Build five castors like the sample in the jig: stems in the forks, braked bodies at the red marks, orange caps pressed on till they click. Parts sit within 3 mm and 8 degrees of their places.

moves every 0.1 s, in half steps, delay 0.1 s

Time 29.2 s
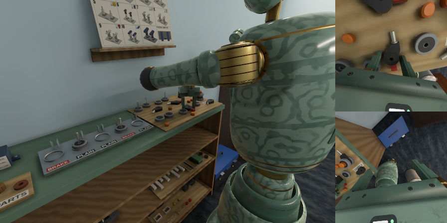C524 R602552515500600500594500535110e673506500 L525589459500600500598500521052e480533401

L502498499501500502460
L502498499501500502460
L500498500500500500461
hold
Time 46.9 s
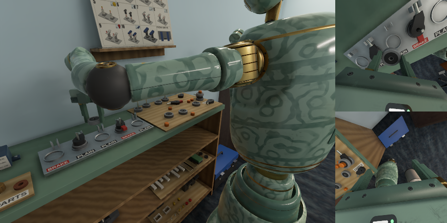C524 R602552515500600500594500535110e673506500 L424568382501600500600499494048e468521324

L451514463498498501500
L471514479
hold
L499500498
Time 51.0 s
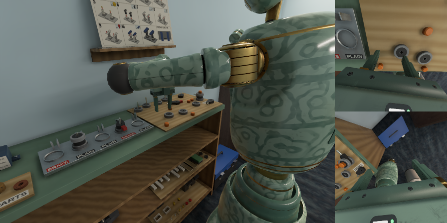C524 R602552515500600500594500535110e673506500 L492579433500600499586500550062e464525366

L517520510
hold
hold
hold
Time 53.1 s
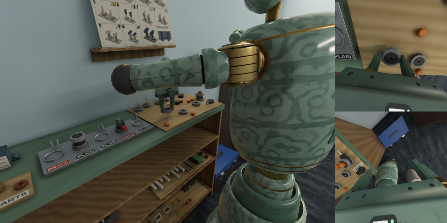C524 R603552515500600500594500535110e673506500 L493581435500600501585500553048e464526367

L416456441
L414464442
L412472442
L409480439
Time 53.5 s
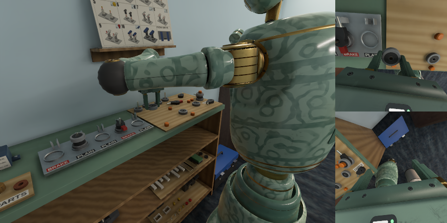C524 R602552515500600500594500535110e673506500 L475571422500600501585499553048e462521350

L409488439
L409496439
L413500441498500501500
L430510451
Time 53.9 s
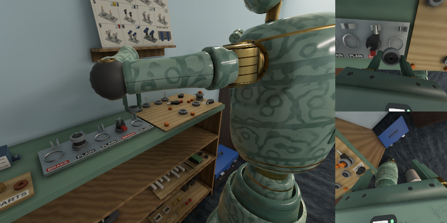C524 R602552515500600500594500535110e673506500 L455568409501600501585499553048e464520337

L450516466
L476512483
hold
hold
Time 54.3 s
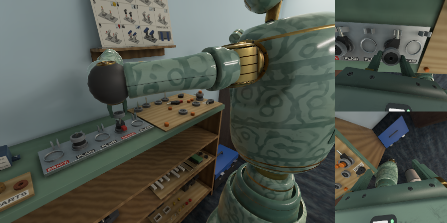C524 R602552514500600500594500535110e673506500 L443571402500600500585499553048e465521332

hold
hold
hold
L501500502
hold
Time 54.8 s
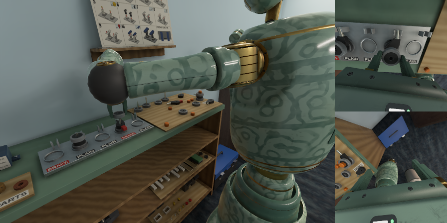C524 R602552515500600500594500535110e673506500 L443571402500600500585500553048e465521332

hold
hold
L502502499501500502500
L503506498503500501500
L503512498503500501500
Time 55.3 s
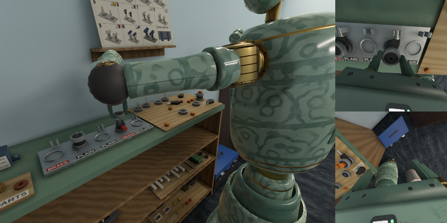C524 R602552515500600500594500535110e673506500 L444572402500600501585500553048e465521332

L501518497
L499526498
L500532500
L502526499
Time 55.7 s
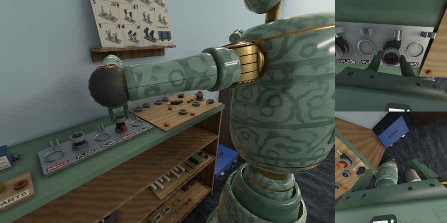C524 R602552515500600500594500535110e673506500 L444577402499600502585500553048e466522331

L502518499500500500514
hold
hold
hold
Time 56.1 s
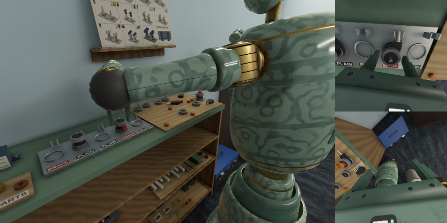C524 R602552515500600500594500535110e673506500 L444580402500600502585499553062e466524331

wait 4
L501500497
hold
hold
hold
L500474500
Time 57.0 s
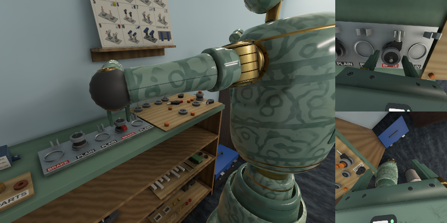C524 R602552515500600500594500535110e673506500 L444580402500600502585499553062e466524331

L504450499500500500474
L528446505
L554458512
L576478516
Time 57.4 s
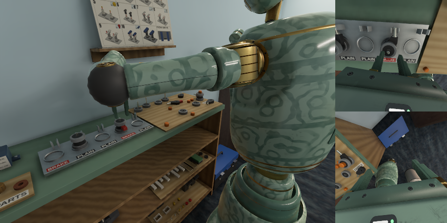C524 R602552514500600500594500535110e673506500 L448571402499600502585500553036e466521331

L590496518
L596508519499500498500
L597514521
L594520520
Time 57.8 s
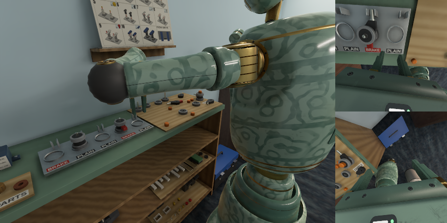C524 R602552515500600500594500535110e673506500 L467571406499600501585500553036e465520332

L593526519499500498500
L593532519
L585536517
L560538513
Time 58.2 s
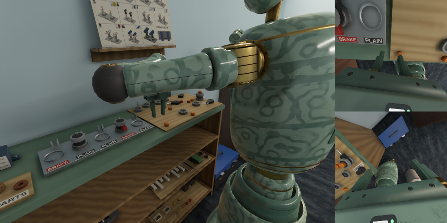C524 R602552515500600500594500535110e673506500 L487577410499600500585500553036e464523340

L533536506
L514522500
hold
hold
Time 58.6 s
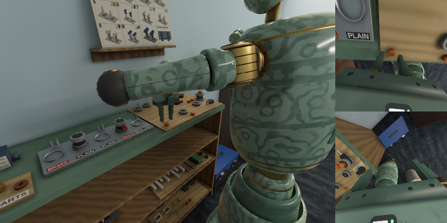C524 R602552515500600500594500535110e673506500 L494583411500600500585500553036e463527345

L500498500
L500502500
L500516500
L500528500
L500528500
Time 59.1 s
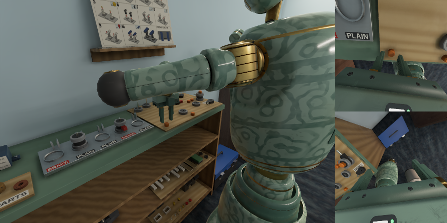C524 R602552515500600500594500535110e673506500 L494585411500600500585500553036e463528345

L500520500
hold
L502502499
L502500499500500500464
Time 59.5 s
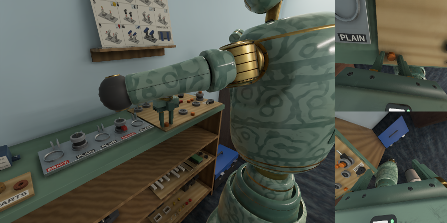C524 R602552515500600500594500535110e673506500 L494589412500600500585500553036e464530345

hold
L500498500
hold
L500494500
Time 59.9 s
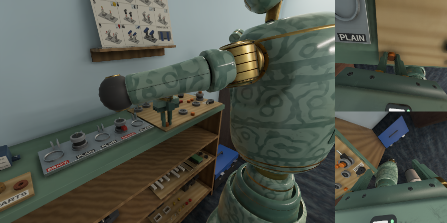C524 R602552515500600500594500535110e673506500 L494589412500600500585500553021e464530345

L499476498
L492456496
L467452484
L438458470
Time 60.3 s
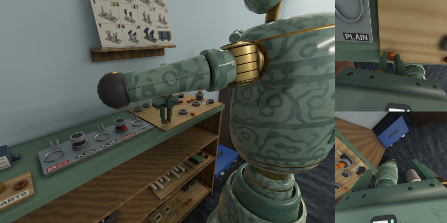C524 R602552515500600500594500535110e673506500 L493584411500600500585500553021e464527344

L421464459
L416468458
L415470457498500501500
L415472457
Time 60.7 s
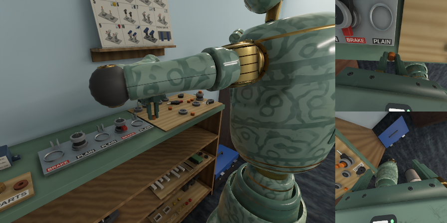C524 R602552514500600500594500535110e673506500 L477576404501600501585499553021e466522331

L413472458
L412476456
L412482456
L413486455
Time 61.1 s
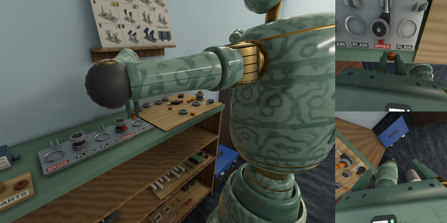C524 R602552515500600500594500535110e673506500 L458570395501600500585499553021e469519322

L412492456
L411496455
L411500455
L409502456
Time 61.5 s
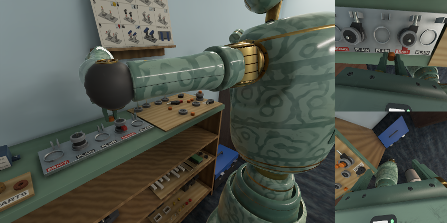C524 R602552515500600500594500535110e673506500 L438568385501600500585499553021e470519319

L410504457
L416504458
L434510468
L455516477
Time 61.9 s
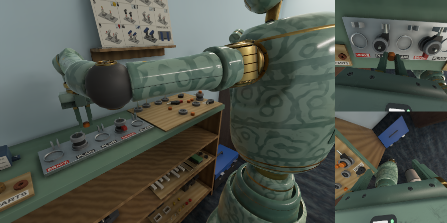C524 R602552515500600500594500535110e673506500 L419569376501600501585499553021e469519323

L477512491498500501500
L493504497
hold
hold
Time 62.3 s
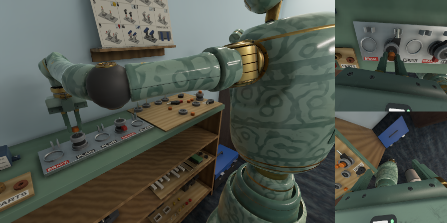C524 R602552515500600500594500535110e673506500 L412571372500600500585500553021e468521325

hold
hold
L501500502
hold
L501500502
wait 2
L500498500
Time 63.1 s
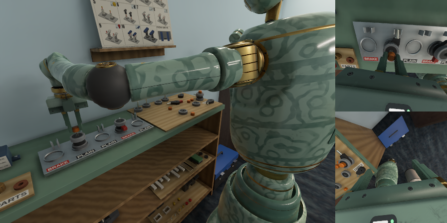C524 R602552515500600500594500535110e673506500 L412571373500600500585500553021e468521325

L500500500
L498504501503500501500
L498510501
L500514500501500502500
L500516500
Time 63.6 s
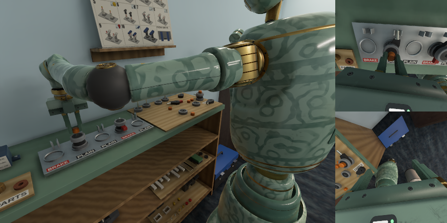C524 R602552514500600500594500535110e673506500 L412573373500600501585499553021e468521326

L500516500
L500518500500500500515
hold
L502498499
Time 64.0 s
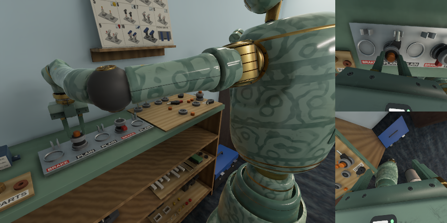C524 R602552515500600500594500535110e673506500 L412576373500600501585500553036e468522325

hold
L500490500
L500476500
L502470499499500498500
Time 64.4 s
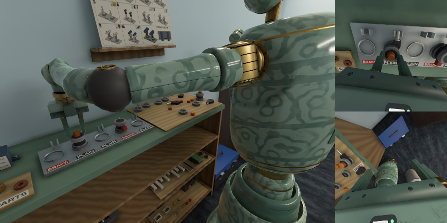C524 R602552515500600500594500535110e673506500 L412575373499600501585500553036e468522325

L502480499
L500492500497500499500
hold
hold
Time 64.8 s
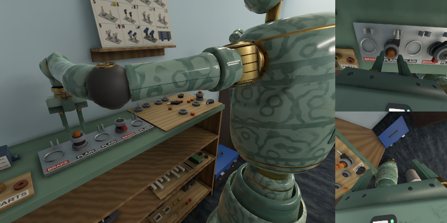C524 R602552515500600500594500535110e673506500 L412571373500600500585500553036e467521326

hold
L502498499500500500464
hold
hold
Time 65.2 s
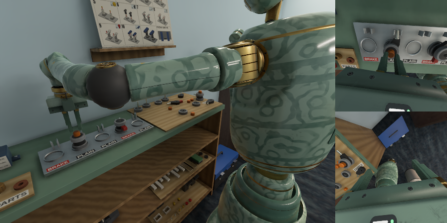C524 R602552515500600500594500535110e673506500 L412571373500600499585500553003e467521326

L500500500
L500504500
L500508500
L501512497
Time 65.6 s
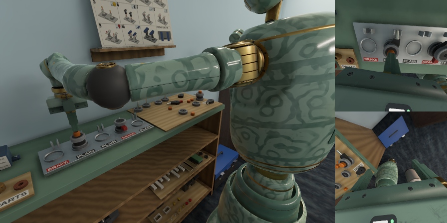C524 R602552515500600500594500535110e673506500 L412572373500600499585500553000e467521326

L501514497
L501518497
L501522497
L499524498
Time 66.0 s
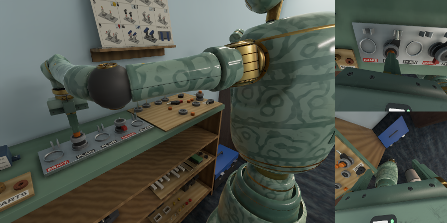C524 R603552515500600500594500535110e673506500 L412573373499600500585500553000e467521326

hold
hold
hold
L502502499500500500500
L504486502500500500536
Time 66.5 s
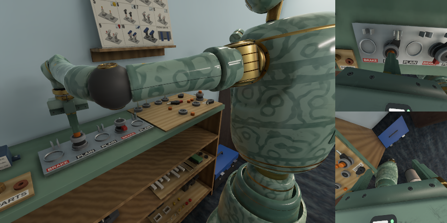C524 R603552515500600500594500535110e673506500 L412573373499600500585501553000e467521326

L525480515
L548480528
L569490540
L580496547
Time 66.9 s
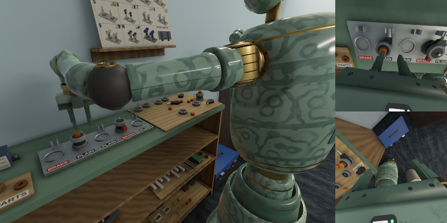C524 R603552514500600500594500535110e673506500 L419569378499600500585501553036e468520324

L588498551
L591498552
L591498552e498492504
L591498552
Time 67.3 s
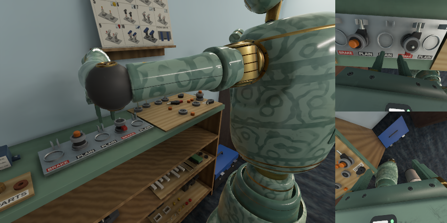C524 R602552515500600500594500535110e673506500 L438569389499600500585501553036e469520322

L589496553
L589498553
L589500553
L589502553
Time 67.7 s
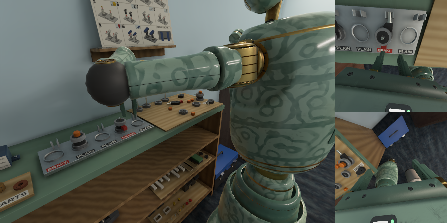C524 R602552515500600500594500535110e673506500 L458569400499600500585501553036e467519327

L589504553
L591508552502500499500
L590510550
L588512551
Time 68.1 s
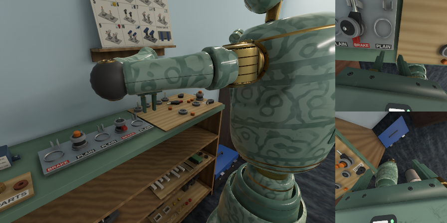C524 R602552515500600500594500535110e673506500 L478571411499600500584501553036e464520338

L588514551
L588516551
L588516551
L588516551
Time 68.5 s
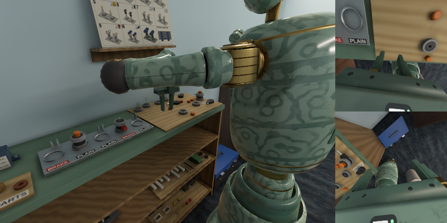C524 R602552515500600500594500535110e673506500 L497574422499600499584501554036e462522356

L588516551
L587516549
L587516549e533514594
L583516547e537518586
